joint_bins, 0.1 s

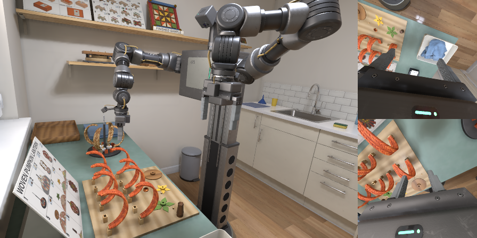R joints 98 10 -126 94 -55 5 18, 528 -121 224, 2 -1 -100, -43 -90 0, 53. L joints 138 57 -133 117 -79 21 143, 431 430 443, 0 0 -100, 0 100 0, 110. Torso joints 876. Base. Camera 894 840 598, -59 -77 -25, -80 59 7

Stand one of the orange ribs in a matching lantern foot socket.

128 123 128 126 130 129 114 123 128 128 128 128 128 128 129 255 128 128 128 128
